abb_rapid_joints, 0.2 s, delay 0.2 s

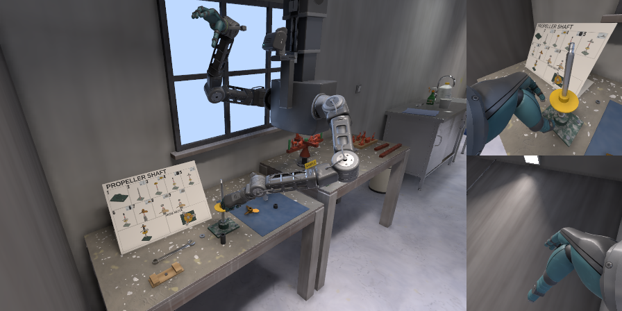R joints 97 11 -34 92 35 -76 37, 566 4 936, 70 42 -57, 56 18 81, 96, tips 15 -12 123, 21 106 124, 4 106 125, -13 107 122. L joints 49 41 -77 91 75 -30 22, 526 54 168, -22 -44 -87, -89 46 -2, 32, tips 15 -14 124, 15 -79 125, 6 -44 74, -10 -40 66. Torso joints 488. Base. Camera 1126 895 851, -55 -74 -37, -79 61 -3
T_ROB_R: MoveAbsJ [97.0,11.5,-33.6,91.8,34.8,-75.9,37.2], vmax, fine, tool0;
T_ROB_R: g_MoveTo 96.0;
T_ROB_R: Set_thumb [15.0,-12.0,123.1];
T_ROB_R: Set_index [21.1,105.7,124.2];
T_ROB_R: Set_middle [4.0,106.3,125.3];
T_ROB_R: Set_ring [-12.5,106.7,121.6];
T_ROB_L: MoveAbsJ [48.7,41.3,-76.7,90.6,74.8,-30.4,21.6], vmax, fine, tool0;
T_ROB_L: g_MoveTo 32.3;
T_ROB_L: Set_thumb [15.2,-14.1,124.1];
T_ROB_L: Set_index [14.9,-79.1,125.3];
T_ROB_L: Set_middle [6.5,-43.6,74.1];
T_ROB_L: Set_ring [-10.1,-40.4,65.9];
Set_torso [488.1];
Set_base [0.0,0.0,0.0];

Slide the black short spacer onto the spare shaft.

T_ROB_R: MoveAbsJ [97.1,11.5,-33.6,91.7,34.8,-75.9,37.1], vmax, fine, tool0;
T_ROB_L: MoveAbsJ [42.4,47.3,-80.1,101.4,64.8,-25.7,27.5], vmax, fine, tool0;
T_ROB_L: g_MoveTo 31.9;
T_ROB_L: Set_thumb [15.0,-14.9,124.1];
T_ROB_L: Set_index [15.0,-79.3,125.2];
T_ROB_L: Set_middle [6.5,-43.6,74.3];
T_ROB_L: Set_ring [-10.1,-40.4,66.0];
Set_base [0.1,0.0,0.0];
